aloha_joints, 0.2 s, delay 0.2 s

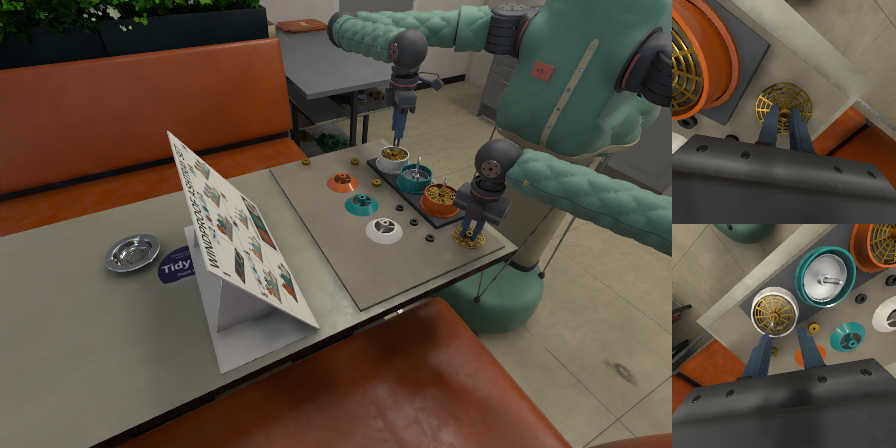R joints 84 51 -79 129 91 -97 107, 593 -170 904, 0 0 -100, 50 87 0, 37. L joints 73 48 -81 123 78 -93 87, 627 153 775, 0 0 -100, -24 97 0, 16. Torso joints 642. Base. Camera 1242 450 1351, -43 -60 -68, -82 57 1
[1.271, 0.843, -1.417, 2.145, 1.359, -1.615, 1.523, 0.14, 1.474, 0.897, -1.378, 2.243, 1.590, -1.701, 1.864, 0.33, 0.642, 0.000, 0.000, 0.000]

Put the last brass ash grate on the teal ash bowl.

[1.283, 0.844, -1.424, 2.146, 1.368, -1.611, 1.525, 0.00, 1.465, 0.722, -1.408, 2.059, 1.539, -1.691, 1.851, 0.33, 0.643, 0.000, 0.000, 0.000]
